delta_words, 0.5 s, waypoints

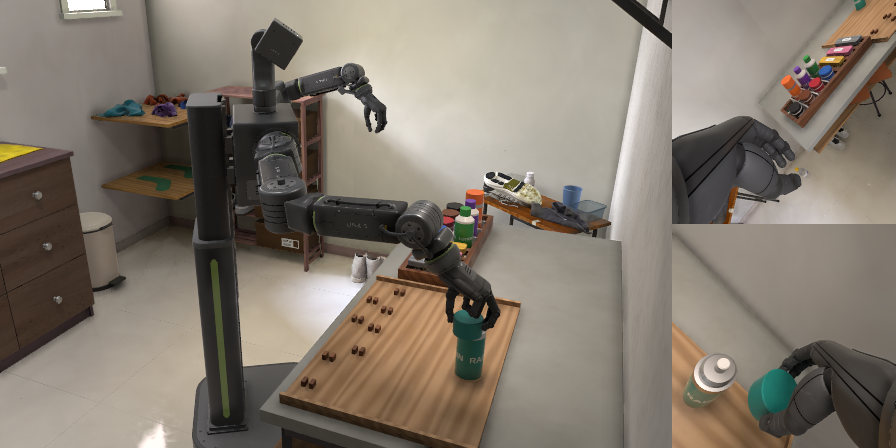R 238 560 936, 0 100 -1, 94 0 -34, 47, tips 13 8 105, 20 67 105, 5 67 105, -8 35 47, -18 35 43. L 129 461 2015, 0 100 0, -81 0 58, 15, tips 13 -25 105, 20 -53 105, 5 -54 105, -9 -34 55, -18 -33 50. Base. Camera 734, 0 37 93, 100 0 0

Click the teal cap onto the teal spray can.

R right 21 up 17 away 57 tipaway 1 ccw 28 close 15t500513499i499493499m500493498r500500500l500500500 L right 0 tipaway 0 open 1t499500499i500500500m500500500r500500499l500500500 B500500500
